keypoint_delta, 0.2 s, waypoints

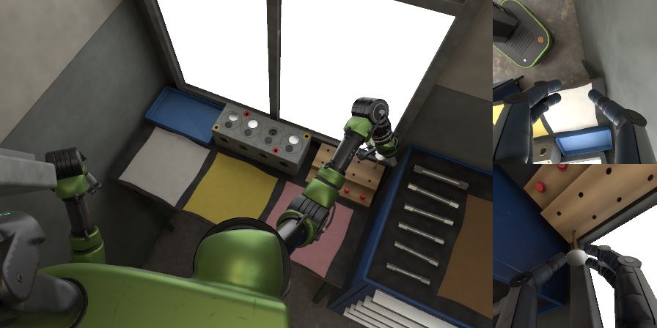R 352 1103 550, 18 97 14, -53 -2 85, 25, tips 0 -20 145, 12 22 146, -12 23 146. L -560 1033 462, 0 100 0, -69 0 72, 40, tips 0 29 146, 12 -28 147, -12 -28 147. Base. Camera 1247, -6 90 44, 100 7 0

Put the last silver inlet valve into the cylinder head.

R491480500489499520507500485t500510497i500491497m500491498 L500500500503500497497500503t500500500i500500500m500500500 B500500500
